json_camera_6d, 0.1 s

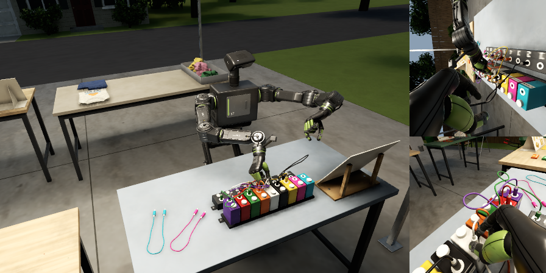R 290 216 1262, 48 88 -6, -72 35 -59, 0, tips 16 39 123, 16 60 125, 6 44 64, -10 41 57, -22 42 52. L 518 8 1303, -4 96 -28, 100 2 -10, 13, tips 15 -27 124, 16 -66 125, 7 -44 74, -10 -40 66, -21 -39 59. Base. Camera 935, -4 -87 -49
{"right": {"position": [0.290, 0.216, 1.262], "rotation": [0.501, -0.326, -0.802, -0.722, 0.354, -0.595], "gripper": 0.000, "thumb": [0.016, 0.039, 0.123], "index": [0.016, 0.060, 0.125], "middle": [0.006, 0.044, 0.064], "ring": [-0.010, 0.041, 0.057], "little": [-0.022, 0.042, 0.052]}, "left": {"position": [0.518, 0.008, 1.303], "rotation": [0.088, 0.279, 0.956, 0.995, 0.015, -0.096], "gripper": 0.013, "thumb": [0.015, -0.027, 0.124], "index": [0.016, -0.066, 0.125], "middle": [0.007, -0.044, 0.074], "ring": [-0.010, -0.040, 0.066], "little": [-0.021, -0.039, 0.059]}, "base": [0.000, 0.000, 0.000]}

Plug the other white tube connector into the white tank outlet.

{"right": {"position": [0.291, 0.224, 1.269], "rotation": [0.504, -0.312, -0.805, -0.722, 0.360, -0.591], "gripper": 0.000, "thumb": [0.020, 0.076, 0.101], "index": [0.025, 0.021, 0.101], "middle": [0.006, 0.045, 0.063], "ring": [-0.010, 0.043, 0.056], "little": [-0.021, 0.042, 0.051]}, "left": {"position": [0.518, 0.008, 1.302], "rotation": [0.089, 0.278, 0.956, 0.995, 0.015, -0.097], "gripper": 0.013, "thumb": [0.015, -0.028, 0.124], "index": [0.015, -0.067, 0.125], "middle": [0.007, -0.044, 0.074], "ring": [-0.010, -0.040, 0.066], "little": [-0.021, -0.039, 0.060]}, "base": [0.000, 0.000, 0.000]}
